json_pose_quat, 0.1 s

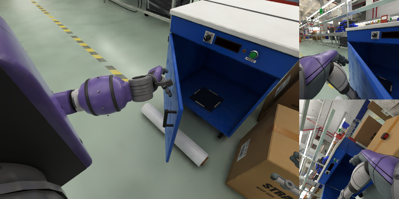R 550 -78 627, 24 97 4, 97 -24 -9, 96, tips 15 -12 123, 21 106 124, 4 106 125, -13 107 122. L 602 366 567, 61 -11 -78, -53 -79 -30, 96, tips 15 12 123, 21 -106 124, 4 -106 125, -13 -107 122. Camera 232 60 975, 44 51 -74, 75 -66 0
{"right": {"position": [0.550, -0.078, 0.627], "rotation": [0.467, -0.565, -0.401, -0.549], "gripper": 0.096, "thumb": [0.015, -0.012, 0.123], "index": [0.021, 0.106, 0.124], "middle": [0.004, 0.106, 0.125], "ring": [-0.013, 0.107, 0.122]}, "left": {"position": [0.602, 0.366, 0.567], "rotation": [0.053, -0.889, 0.317, -0.325], "gripper": 0.096, "thumb": [0.015, 0.012, 0.123], "index": [0.021, -0.106, 0.124], "middle": [0.004, -0.106, 0.125], "ring": [-0.013, -0.107, 0.122]}}

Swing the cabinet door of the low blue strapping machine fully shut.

{"left": {"position": [0.636, 0.334, 0.566], "rotation": [0.055, -0.882, 0.330, -0.333], "thumb": [0.015, 0.013, 0.123]}}
